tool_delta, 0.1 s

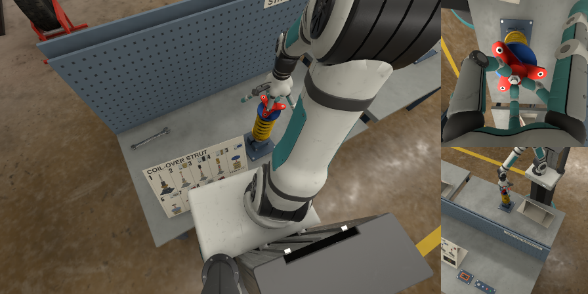R 201 634 504, 0 100 -2, 40 2 92, 26, tips 0 -21 132, 107 -34 135, 12 16 132, -13 17 132, -112 -36 130. Base. Head -19 64. Camera 982, 0 90 44, 100 0 0

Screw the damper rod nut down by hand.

R499500500499499448501t500500500i504499496m500500500r500500500l500500500 B500500500
